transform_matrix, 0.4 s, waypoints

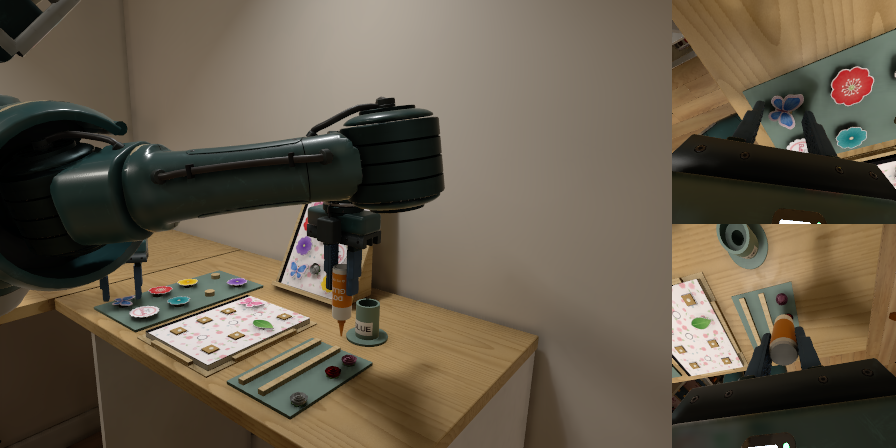R 434 -267 149, 1 0 -100, -1 -100 0, 30. L 338 249 27, -1 -1 -100, 82 -58 0, 52. Base. Camera -149 -717 419, 76 61 -23, 63 -78 2
right matrix: 1.000 -0.006 0.008 0.434 -0.006 -1.000 0.002 -0.267 0.008 -0.002 -1.000 0.149; gripper: 0.030
left matrix: 0.578 0.816 -0.006 0.338 0.816 -0.578 -0.008 0.249 -0.010 0.000 -1.000 0.027; gripper: 0.052
base: 0.000 0.000 0.000

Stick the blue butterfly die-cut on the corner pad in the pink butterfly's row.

right matrix: 1.000 -0.007 0.007 0.434 -0.007 -1.000 0.003 -0.267 0.007 -0.003 -1.000 0.149; gripper: 0.025
left matrix: 0.586 0.810 -0.005 0.338 0.810 -0.586 -0.008 0.248 -0.009 0.001 -1.000 0.020
